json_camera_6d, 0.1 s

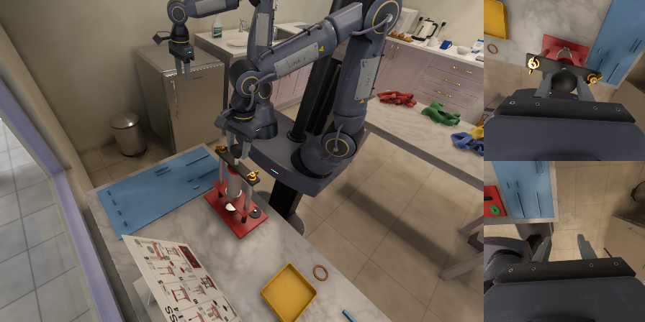R -244 -361 907, -9 71 70, -68 -56 48, 52. L -13 -32 657, -9 71 69, -77 -49 40, 46. Base. Camera 762, 9 -71 -70
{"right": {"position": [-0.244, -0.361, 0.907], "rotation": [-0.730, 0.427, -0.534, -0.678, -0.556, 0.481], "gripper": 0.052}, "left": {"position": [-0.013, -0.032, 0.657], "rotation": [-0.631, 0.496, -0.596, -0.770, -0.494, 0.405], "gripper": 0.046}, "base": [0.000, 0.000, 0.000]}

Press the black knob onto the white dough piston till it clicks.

{"right": {"position": [-0.244, -0.361, 0.907], "rotation": [-0.729, 0.427, -0.535, -0.678, -0.557, 0.480], "gripper": 0.052}, "left": {"position": [-0.013, -0.032, 0.657], "rotation": [-0.632, 0.497, -0.595, -0.770, -0.492, 0.406], "gripper": 0.064}, "base": [0.000, 0.000, 0.000]}
